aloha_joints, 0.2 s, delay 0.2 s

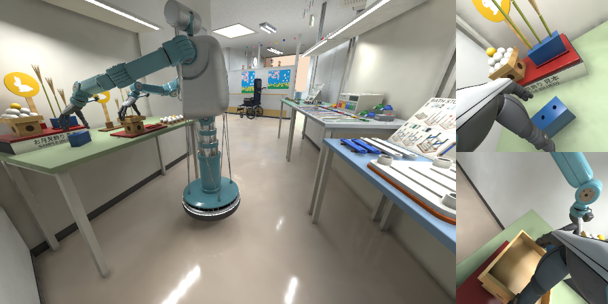R joints 57 13 -61 81 60 -61 -18, 504 36 852, -1 3 -100, 34 94 2, 96, tips 16 -20 119, 21 113 120, 4 111 123. L joints 73 21 -71 45 44 -50 42, 702 243 839, 0 -1 -100, -99 -15 0, 95, tips 15 9 124, 21 -99 126, 4 -103 126. Torso joints 307. Base. Camera -155 1148 1036, 1 -93 -37, -100 -1 -1
[1.267, 0.366, -1.248, 0.789, 0.761, -0.867, 0.726, 0.99, 0.015, 0.009, 0.124, 0.021, -0.099, 0.126, 0.004, -0.103, 0.126, 1.001, 0.233, -1.064, 1.411, 1.054, -1.073, -0.308, 1.00, 0.016, -0.020, 0.119, 0.021, 0.113, 0.120, 0.004, 0.111, 0.123, 0.307, 0.000, 0.000, 0.000]

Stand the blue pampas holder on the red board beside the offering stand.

[1.267, 0.362, -1.247, 0.780, 0.764, -0.864, 0.721, 1.00, 0.015, 0.008, 0.125, 0.021, -0.103, 0.125, 0.004, -0.104, 0.126, 0.995, 0.225, -1.068, 1.386, 1.060, -1.060, -0.334, 1.00, 0.015, -0.002, 0.124, 0.020, 0.096, 0.125, 0.004, 0.100, 0.125, 0.307, 0.000, 0.000, 0.000]
